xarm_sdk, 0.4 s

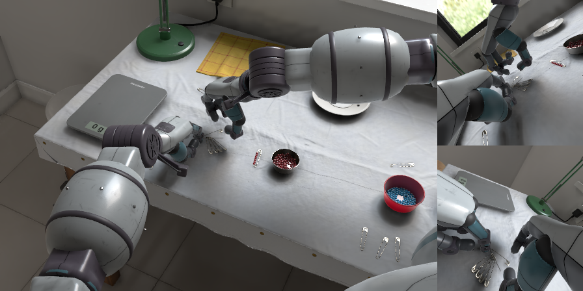R 654 -589 26, 0 4 -100, 88 -48 -2, 19, tips 24 31 133, 26 85 135, 9 54 93. L 702 -468 2, 3 -19 -98, -10 98 -19, 0, tips 44 -95 117, 40 -127 152, 8 -50 80. Camera 283 187 877, 30 -61 -73, -89 -45 1
right.set_servo_cartesian([654.1, -588.7, 25.7, -179.1, -1.9, 61.5])
right.set_gripper_position(134)
right.move_thumb(24.4, 30.7, 133.1)
right.move_index(25.6, 85.3, 135.4)
right.move_middle(8.8, 54.4, 93.3)
left.set_servo_cartesian([702.2, -467.6, 1.7, -168.8, 0.3, -174.0])
left.set_gripper_position(0)
left.move_thumb(44.2, -95.5, 117.4)
left.move_index(39.5, -126.6, 152.0)
left.move_middle(7.5, -49.7, 80.0)

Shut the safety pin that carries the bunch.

right.set_servo_cartesian([654.1, -588.6, 25.4, -179.1, -1.9, 61.5])
right.set_gripper_position(139)
right.move_thumb(24.4, 30.5, 133.1)
right.move_index(25.6, 85.2, 135.5)
right.move_middle(8.8, 54.4, 93.4)
left.set_servo_cartesian([699.2, -476.3, 9.4, -166.6, 0.3, -174.4])
left.move_thumb(44.6, -95.6, 117.3)
left.move_index(40.0, -135.8, 150.2)
left.move_middle(7.5, -49.7, 79.9)
